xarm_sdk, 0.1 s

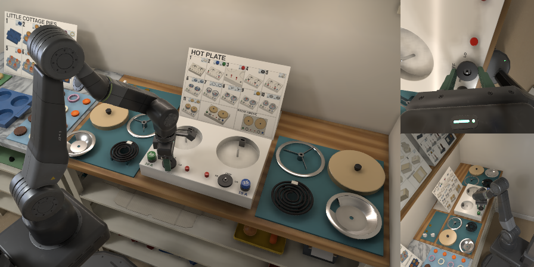R 450 -152 88, 0 0 -100, -84 -55 0, 51. Base. Camera -101 -733 1019, 55 44 -71, 62 -79 -1
arm.set_servo_cartesian([450.4, -151.8, 87.8, 180.0, -0.2, -56.7])
arm.set_gripper_position(393)
base.move(0.0, 0.0, 0.0)

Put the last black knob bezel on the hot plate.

arm.set_servo_cartesian([450.1, -151.5, 84.2, 179.9, -0.2, -56.7])
arm.set_gripper_position(318)
base.move(0.0, -0.1, 0.0)
